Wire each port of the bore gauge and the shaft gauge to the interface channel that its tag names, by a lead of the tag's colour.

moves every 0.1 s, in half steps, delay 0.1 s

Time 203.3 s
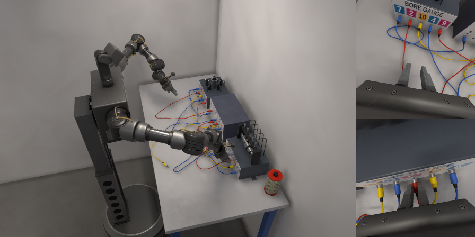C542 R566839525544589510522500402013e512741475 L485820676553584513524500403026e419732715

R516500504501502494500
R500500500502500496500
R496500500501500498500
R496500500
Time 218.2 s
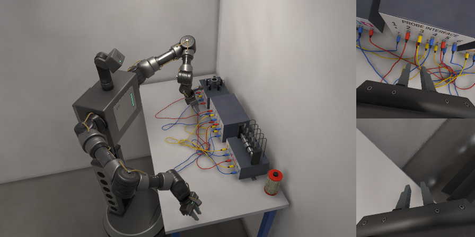C542 R514829428542589482461500408026e439734416 L523805608536593507521500402026e509710654

hold
hold
hold
hold
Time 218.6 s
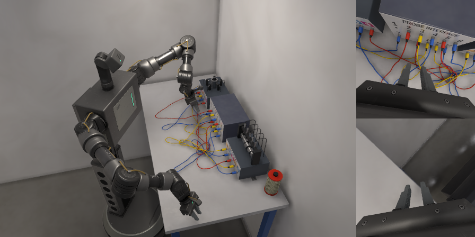C542 R514829428542589482461500408026e439734416 L523805608536593507521500402026e509710654

hold
L500500500
hold
hold
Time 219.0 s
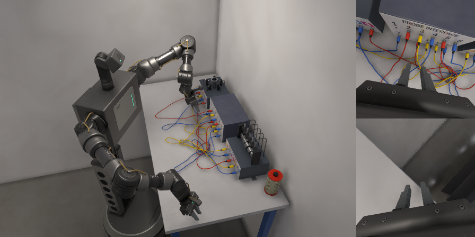C542 R514829428542589482461500408026e439734416 L523805608535593507521500402026e509710654

hold
hold
hold
hold
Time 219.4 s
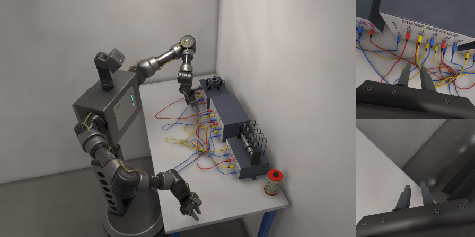C542 R514829428542589482461500408026e439734416 L523805608536593507521500402026e509710654

done
